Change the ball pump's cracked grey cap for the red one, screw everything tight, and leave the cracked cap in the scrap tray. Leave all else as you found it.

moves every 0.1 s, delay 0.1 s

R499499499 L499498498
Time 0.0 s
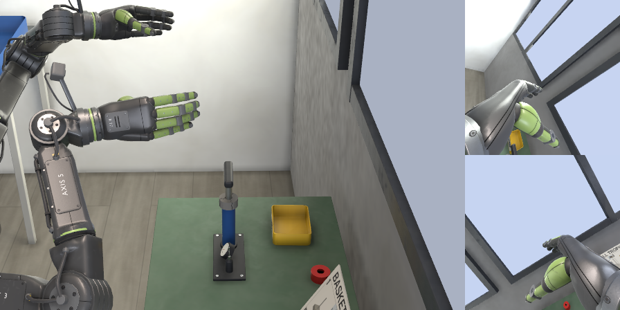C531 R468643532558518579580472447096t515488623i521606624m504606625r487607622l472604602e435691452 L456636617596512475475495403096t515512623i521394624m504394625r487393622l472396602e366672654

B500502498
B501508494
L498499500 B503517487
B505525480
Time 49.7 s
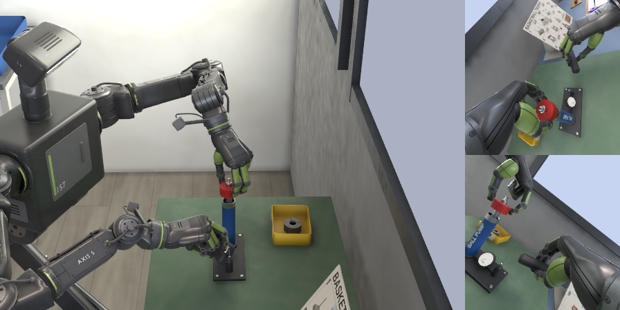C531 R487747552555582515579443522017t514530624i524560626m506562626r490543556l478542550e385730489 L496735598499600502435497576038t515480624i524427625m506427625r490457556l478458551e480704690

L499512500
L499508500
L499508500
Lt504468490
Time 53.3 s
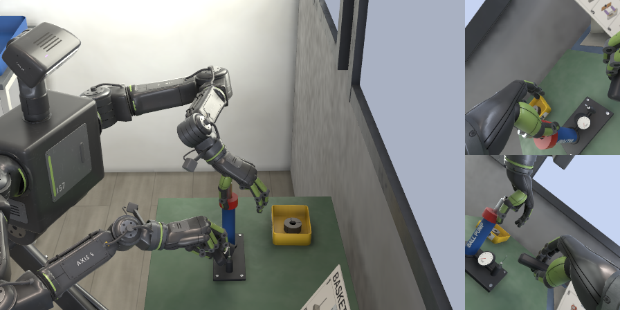C531 R487747552556582515579442521017t515530624i524560626m506562626r490543556l478542550e384730489 L502742592510599504404508526072t527494625i523407626m506407625r490460566l479461559e484701674

L518503525490493509500t487504499
L526504515495493513500t486496501e496504516
L529505502501493513500t487489502
L525504488507493511500t497486502
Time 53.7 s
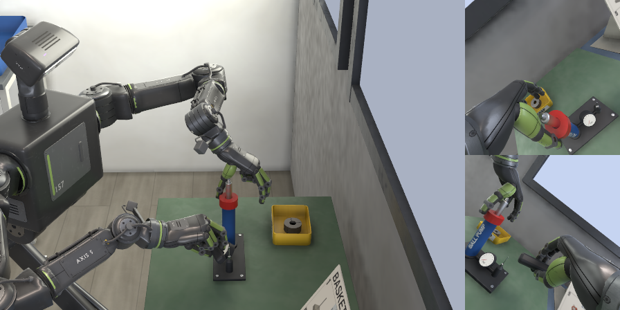C531 R487746553556582515579442522017t515530624i524560626m506562626r490543556l478542550e385730489 L506743602499599490401501515092t513514622i523407626m506407625r490460566l479461559e482705687

L511503479513493506500t504487502
L498500477515493500500t508490502
L488496481512494494500t513495502
L482495486508495491500t514502501
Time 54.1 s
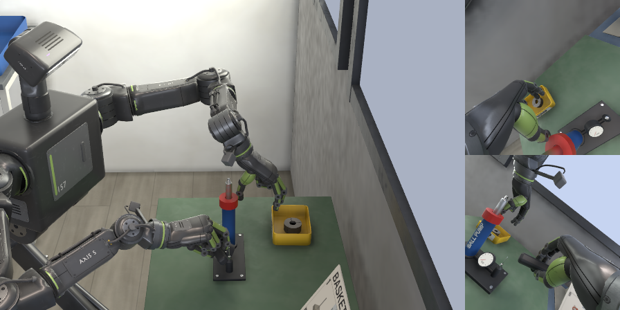C531 R488747553555582515579443522017t515530624i524560626m506562626r490543556l478542550e385730489 L513745596490599505401489504071t504493623i523407626m506407625r490460566l479461559e485702671

L478495487502497491500t510507500
L475496489497499493500t506512500
L470497509493500497500t501509500e499498515
L467499530491500501500t497504500
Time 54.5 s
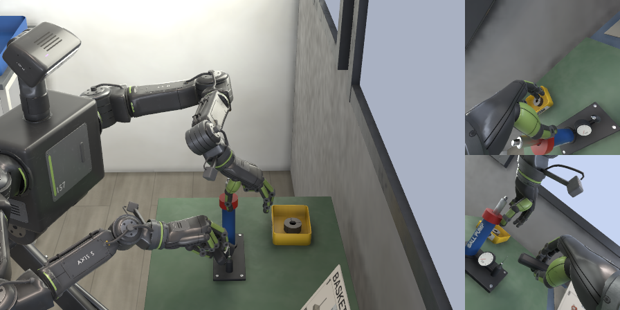C531 R487747552556582515579442522017t515530624i524560626m506562626r490543556l478542550e384730489 L505743590501600509400501500074t519496625i523407626m506407625r490460566l479461559e485700663

L477499527t496501500
L491499511498500501500
hold
Lt499500500
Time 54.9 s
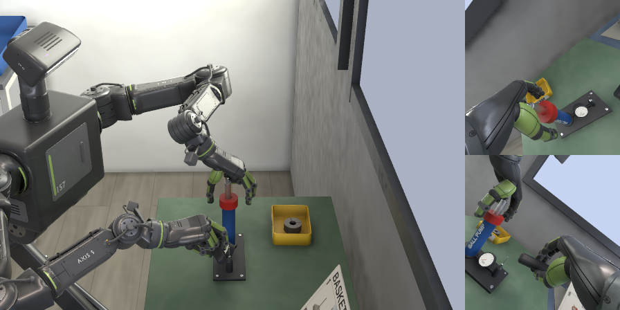C531 R487746553556582515579442522017t515530624i524560626m506562626r490543556l478542550e385730489 L496743598501600500400501500078t516500625i523407626m506407625r490460566l479461559e484700674

L499499500
hold
hold
L499498502
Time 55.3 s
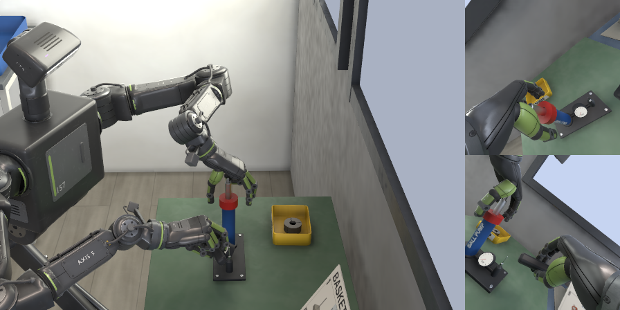C531 R487747552555582515579443522017t515530624i524560626m506562626r490543556l478542550e385730489 L496743598500600500400500500078t515500625i523407626m506407625r490460566l479461559e484700673

hold
hold
hold
Lt500489500i500511500m500512500
L499499501500501500500
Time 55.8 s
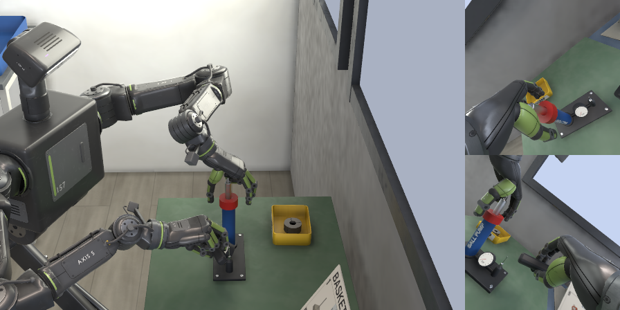C531 R487747552555582515579443522017t515530624i524560626m506562626r490543556l478542550e385730489 L496743598500600500400500500078t515500625i523407626m506407625r490460566l479461559e484700674

Lt500490500i500510500m500512500
Lt500490500i500511500m500512500
Lt500490500i500511500m500511500
Lt500491500i500506500m500505500
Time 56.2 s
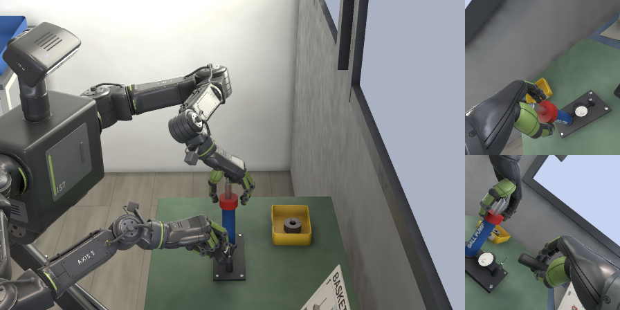C531 R487747552555582515579443522017t515530624i524560626m506562626r490543556l478542550e385730489 L496743598500600500400500501050t515487625i523421626m506423625r490460566l479461559e484700674

L500499500499502500500t500501500m501500500
L500499500499506500500t501487497i499507498m500506498r500499499l500500499
L500499501500513500500t502472493i499515496m500513495r500500497l500500497
L500499500500520500500t503461487i498519494m499518493l501500497
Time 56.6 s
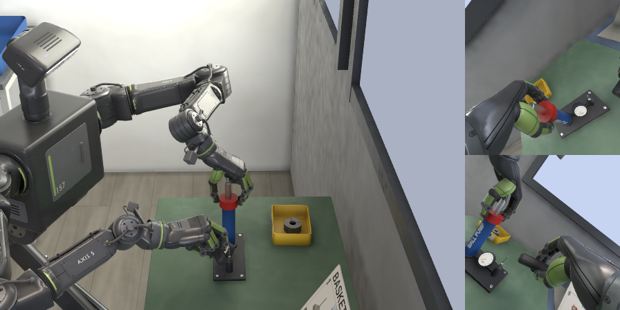C531 R487747552555582515579442522017t515530624i524560626m506562626r490543556l478542550e385730489 L496743598500600500400500505042t515485625i523428625m506428625r490460566l479461559e484701675

L500499500500523500500t503462488i498518495r500500497
L500498500500525500500t503460486i498520494m500519493r500500497l501499498
L500498501499526500500r500500497l500500498e494505523
L499499500499526500500r500500497l500500498
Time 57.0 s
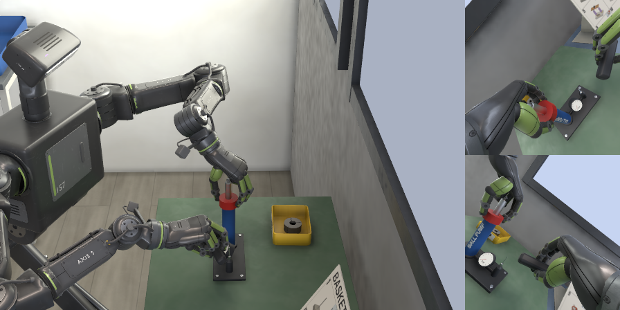C531 R487747552555582515579442522017t515530624i524560626m506562626r490543556l478542550e385730489 L496743598499600501407499537038t516483624i524429625m506430624r490460562l479460556e483703683

L499499500499526499500t502461487r500500497l500500498
Rt503520494m500491496 L499498500499527500500t501462488i497519495m499518494l500499498
L499498500500527500500t500464489m499517494r499499498l500499498
L498499499500526500500t499466490i498518496m499516495e496503511
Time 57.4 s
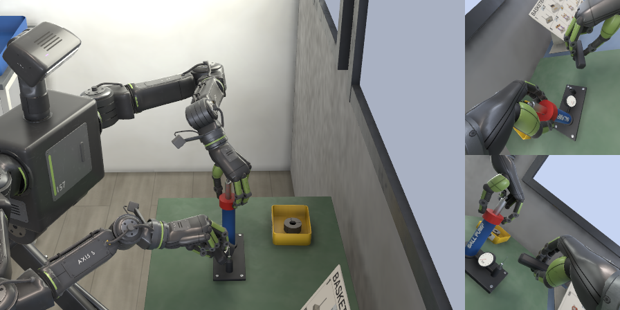C531 R487747552555582515579443522017t515530624i524560626m506562626r490543556l478542550e385730489 L496743598500600500428500569039t518483624i524429625m506430625r491460558l479460553e480706691

L498499500499519500500t496468491i499517496m500514495l500499499
L498498500499513500500t495470492i499516496m500513496r500499499l500499499
L498499500500510500500t493472493i499516496m501512496
L499499500500499500500t492473493i499515496r500499499
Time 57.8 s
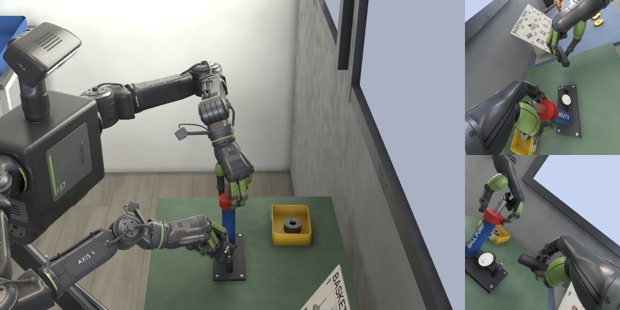C531 R487747552555582515579443522017t515529624i524560626m506562625r490543556l478542550e385730489 L496743598500600500450500586039t521483624i524428626m505431625r490459557l478459552e479707695

Lt491473493m501511496r500498499
hold
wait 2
L498499500500502500500t495477495i499512497m500510497
L498498500499502500500t496490499i499505499m500504499
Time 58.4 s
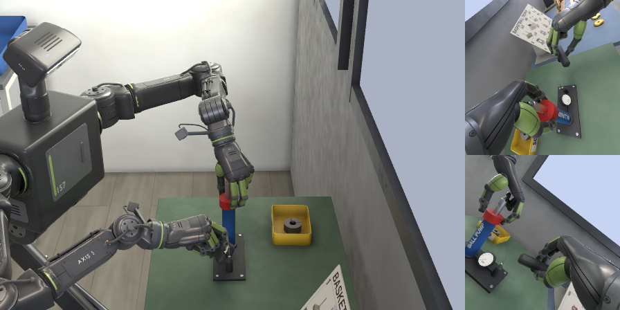C531 R487747552555582515579443522017t515529624i524560626m506562625r490543556l478542550e385730489 L496743598500600500448500586039t520484624i524429626m506431625r490457556l478458551e479707695

L499495502496500503500t500501500i500499500m500499500
R499498501 L499492503491497506500t500503500i500497500m500497500
R500492506499500502500 L499487505484492511500t500504500i500496500m500496500
R501484513499501504500 L499485507478489515500t498510500i500487500m500485500r500502504l501502502
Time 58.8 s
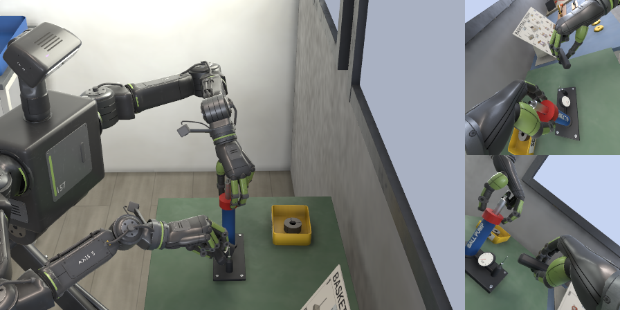C531 R487747552555582515579443522017t515529624i524560626m506562625r490543556l478542550e385730489 L496742598495600493447503585043t520485625i524426626m506428625r490457556l478458551e478708697

R504472523498501508500t504521493 L500488507475487517500t497507500i500489500m501485500l501503503
R506462531497501511500 L501493506474486518500t496503500m501491500r500502507l500502505
R507456536497502513500 L501497506473486519500i500499500m501499500
R508455538497503514500 L500499505473486519500t498499500r500500504l500501503
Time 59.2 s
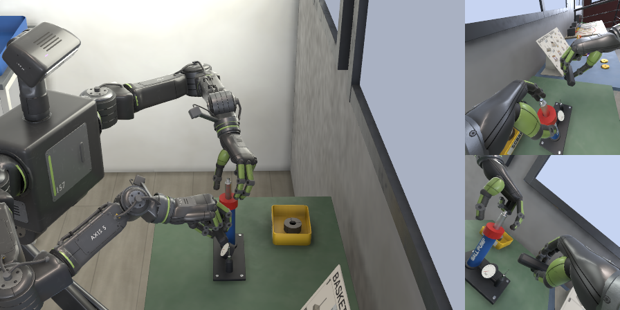C531 R489736561546588512585452522017t515529624i524560626m506562625r490543556l478542550e397721493 L496737599477587457430516569064t517493625i524414626m506413625r490459561l479461555e470714710

R509459542496503516500e548451539 L500500504473486519500m500501500r500500502l501500502e479508522
R508466544496502516500e543453545 L499501503474486518500r500500502l501500502
R507478539497502514500 L499501502478488515500
R506488532497502512500 L498502500483491511500l500500501
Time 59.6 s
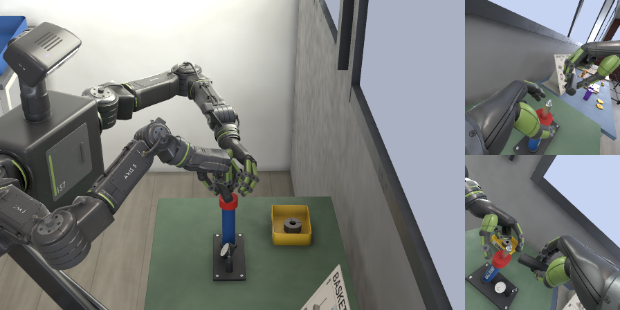C531 R493720579525597506594474520017t515529624i524560626m506562625r490543556l478542550e417701509 L496736600470555422413517546063t515492625i524415626m507414626r490460565l479461558e462718720

R505493527497502511500 L498502499485493510500
R504495524498501509500 L498502499486493510500
R503498519499501507500 L497501500487494509500
R502500514499501505500 L497501500488494508500
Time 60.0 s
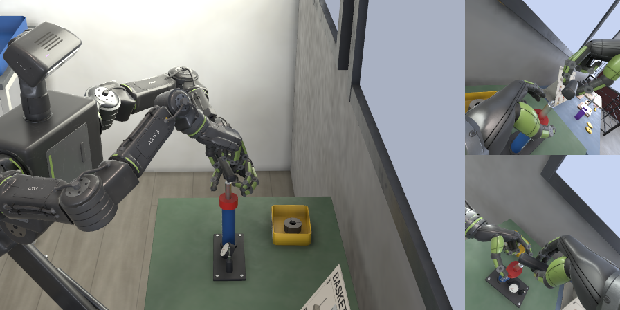C531 R495716592508600502598492519017t515529624i524560626m506562625r490543556l478542550e427693524 L496736600473530408406511532063t515492625i524415626m507414626r490460566l479461559e458725722

R501501511499501504500 L498502500488494508500
R501502509499501503500 L499502500488493509500e485539496
R500503505 L499502500489494508500
R500503502 L499501500491495506500
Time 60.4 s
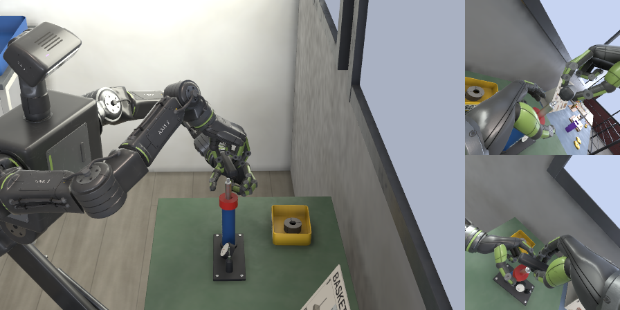C531 R496717597501600500599499517017t515529624i524560626m506562625r490543556l478542550e430691531 L496736600479509403402504522063t515492625i524415626m507414626r490460566l479461559e453741721

R499502499 L499501500
hold
L499499500500500500500
hold
